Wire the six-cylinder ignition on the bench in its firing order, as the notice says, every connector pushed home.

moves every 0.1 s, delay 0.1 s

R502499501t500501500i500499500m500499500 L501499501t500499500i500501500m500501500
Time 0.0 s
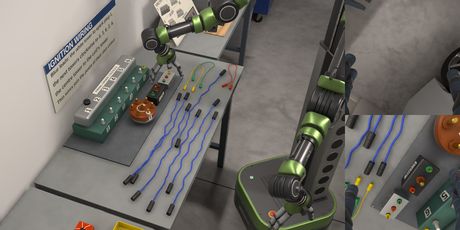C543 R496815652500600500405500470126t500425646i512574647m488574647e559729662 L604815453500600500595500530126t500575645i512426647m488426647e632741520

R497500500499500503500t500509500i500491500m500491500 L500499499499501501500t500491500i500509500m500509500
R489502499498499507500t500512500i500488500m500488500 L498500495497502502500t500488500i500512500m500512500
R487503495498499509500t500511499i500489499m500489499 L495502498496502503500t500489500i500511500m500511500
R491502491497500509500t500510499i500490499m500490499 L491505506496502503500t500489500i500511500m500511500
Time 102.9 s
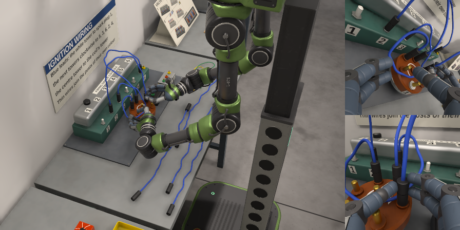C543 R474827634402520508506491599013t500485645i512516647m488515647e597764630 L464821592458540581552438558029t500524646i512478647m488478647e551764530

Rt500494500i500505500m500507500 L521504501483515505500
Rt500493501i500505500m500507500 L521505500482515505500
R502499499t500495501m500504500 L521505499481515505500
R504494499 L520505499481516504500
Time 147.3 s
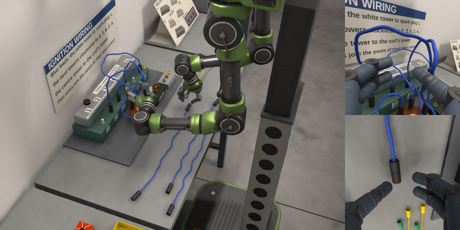C543 R522842642485596524408477531029t500477646i512522646m488522646e598764634 L463788601452500588588500548028t500523645i512477647m488478647e556764529

L508508455
L507507460
L506506467
L504504479
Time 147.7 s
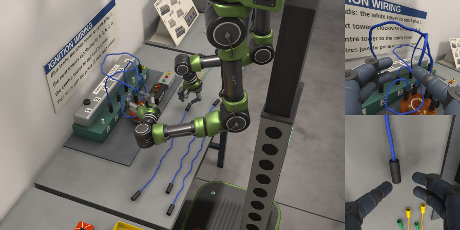C543 R522842642485596524408477531029t500477646i512522646m488522646e598764634 L466790587452500588588500548028t500523645i512478647m488478647e559763532

hold
L501500496
hold
hold
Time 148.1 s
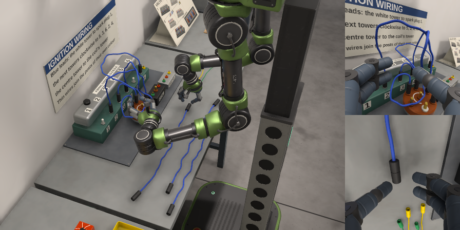C543 R522842642485596524408477531029t500477646i512522646m488522646e598764634 L466791582452500588588500548028t500523645i512478647m488478647e559763533

hold
R501499498 L501503498497501501500
R500499496500499500500 L501507496494501502500
L500513492489502504500
L500518488484503505500
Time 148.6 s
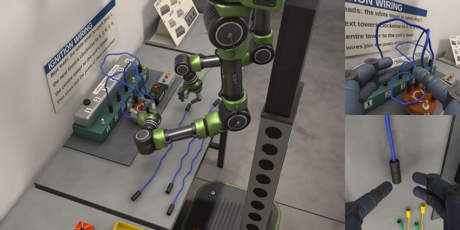C543 R522842642485596524408477531029t500477646i512522646m488522646e598764634 L466792581452502588588502548028t500523645i512478647m488478647e559763534

L499523484480504506500
L499526481477504506500
L499528478476504505500
L500529476476503505500
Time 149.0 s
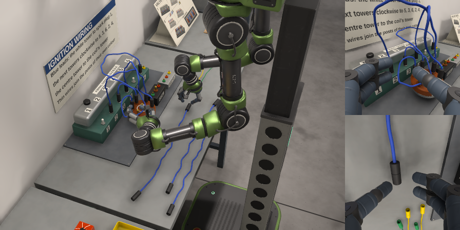C543 R521842641485596524407478530029t500477646i512522646m488522646e598764634 L466799577455516588589516543028t500523645i512478647m488478647e557764534

L500529474476504504500
L501529472475504504500
L501528471475505504500
L501527470475505504500
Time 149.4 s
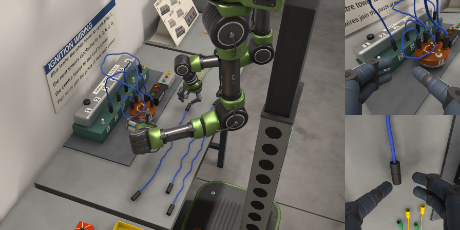C543 R521842641485596524407478530029t500477646i512522646m488522646e597764634 L466810569457537583589531532028t500523645i512478647m488478647e556764534

L500524470476506504500
L501522469476506504500
L501518468476507504500
L501515467476507504500
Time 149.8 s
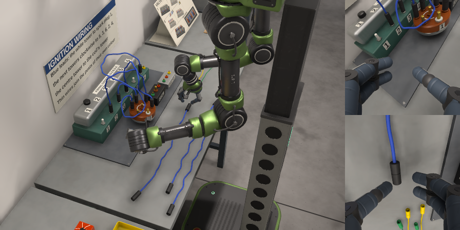C543 R521842641485596524407477530029t500477646i512522646m488522646e598764634 L466818559460556573589542517028t500523645i512478647m488478647e555764534

L500512467476508504500
L501510466476508503500
L501508465476508502500
L501506464476508501500
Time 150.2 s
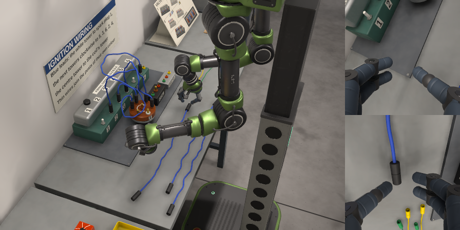C543 R521842641485596524407477530029t500477646i512522646m488522646e598764634 L466824548463572559588548497028t500523645i512478647m488478647e555764534

L501505463476508501500
L501506463476507500500
L501507463476507498500
L501509464476507497500
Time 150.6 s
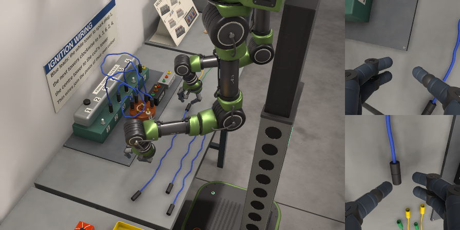C543 R521842641485596524407478530029t500477646i512522646m488522646e598764634 L466826535466585541586545477028t500523645i512478647m488478647e554764534

L502512466477507495500
L502515468477507494500
L502519470477507493500
L502522472477507493500
